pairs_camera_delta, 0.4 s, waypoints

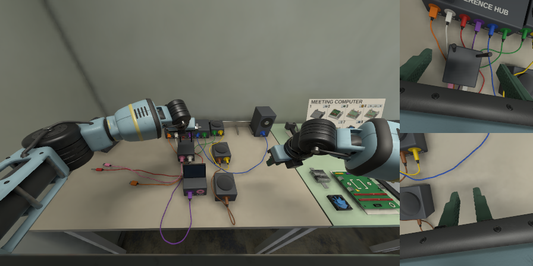R 285 114 515, -4 50 86, 99 -8 9, 24. L -79 -2 655, -3 32 95, 100 -5 4, 110. Base. Head 0 40. Camera 590, 0 -76 -64

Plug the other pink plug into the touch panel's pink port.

R: position x=+0 y=+0 z=+0 | L: position x=-71 y=+1 z=-15 rotation rx=+0.6 ry=-10.0 rz=-7.9 | base forward=+0 left=+0 turn_left=+0.0
